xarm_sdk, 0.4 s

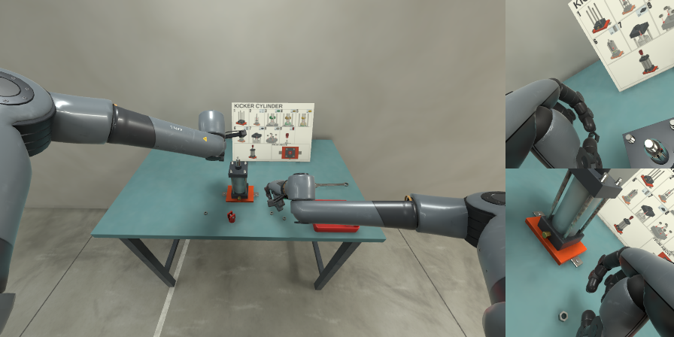R 567 -84 64, 0 1 -100, 94 33 0, 12, tips 17 27 107, 26 66 109, 6 43 74, -13 40 67. L 698 124 189, 0 0 -100, -97 -25 0, 2, tips 17 -31 108, 25 -54 109, 6 -45 66, -14 -43 58. Base. Head 0 42. Camera 134 -1 634, 74 0 -67, 0 -100 0
right.set_servo_cartesian([567.0, -83.7, 64.5, 179.9, -0.7, 109.1])
right.set_gripper_position(103)
right.move_thumb(17.0, 26.5, 107.3)
right.move_index(25.7, 65.9, 109.0)
right.move_middle(5.6, 43.4, 74.3)
right.move_ring(-13.1, 40.4, 66.6)
left.set_servo_cartesian([698.2, 123.9, 189.4, -179.9, 0.2, -75.8])
left.set_gripper_position(16)
left.move_thumb(17.3, -31.2, 107.6)
left.move_index(24.6, -54.3, 109.3)
left.move_middle(5.6, -44.8, 65.6)
left.move_ring(-13.5, -42.7, 57.6)
base.move(0.0, 0.0, 0.0)
head.move(0.0, 42.0)

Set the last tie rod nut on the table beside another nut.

right.set_servo_cartesian([567.2, -82.8, 64.5, 179.9, -0.6, 109.1])
right.set_gripper_position(104)
right.move_thumb(16.9, 26.5, 107.3)
right.move_index(25.6, 66.6, 109.1)
right.move_middle(5.6, 43.7, 74.0)
right.move_ring(-13.2, 40.3, 66.5)
left.set_servo_cartesian([632.1, 193.2, 136.3, -180.4, -0.1, -92.1])
left.set_gripper_position(0)
left.move_thumb(18.1, -35.2, 106.1)
left.move_index(24.6, -50.7, 107.4)
left.move_middle(5.6, -44.8, 65.2)
left.move_ring(-13.5, -41.7, 58.6)
head.move(0.1, 42.0)
